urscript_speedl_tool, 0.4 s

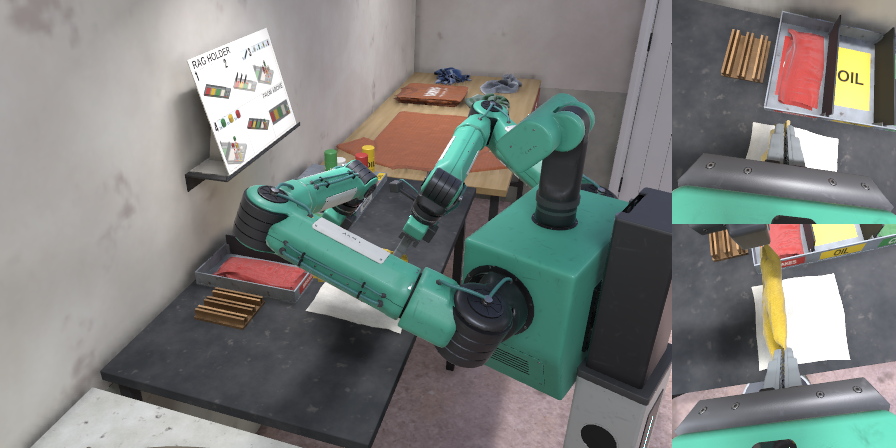R 126 751 1251, -43 89 16, 36 0 93, 3. L -64 751 1318, -46 87 18, 36 0 93, 3. Base. Camera 922, -1 47 88, 100 3 0

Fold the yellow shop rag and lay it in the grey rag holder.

speedl(in_tool([0.000, 0.003, 0.000, 0.00, 0.00, 0.00]), a=5) # right
rq_move(245) # right
speedl(in_tool([0.000, 0.003, 0.000, 0.00, 0.00, 0.00]), a=5) # left
rq_move(246) # left
set_base([0.094, -0.222, -0.039])
